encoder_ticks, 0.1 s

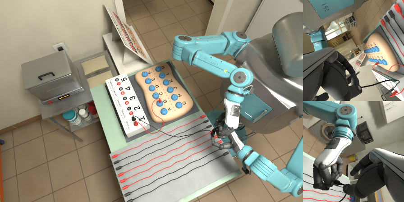R joints 111 20 -74 119 67 -82 40, 426 32 1175, 37 -8 -93, 55 83 14, 15, tips 15 26 124, 15 67 125, 6 44 74. L joints 45 29 -24 121 94 -71 -106, 442 29 1104, 63 -70 -34, 76 65 5, 1, tips 17 -35 106, 19 -57 107, 7 -45 63. Torso joints 303. Base. Camera 757 87 1896, -22 -39 -89, -83 56 -3
3317,2272,1210,3407,2808,1115,2509,15,15,26,124,15,67,125,6,44,74,2561,2373,1779,3425,3114,1243,838,1,17,-35,106,19,-57,107,7,-45,63,303,0,0,2048

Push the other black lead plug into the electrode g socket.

3302,2282,1206,3420,2791,1123,2522,15,15,26,124,15,67,125,6,44,75,2561,2373,1778,3424,3114,1243,838,0,18,-47,100,20,-46,102,7,-45,63,303,0,0,2048
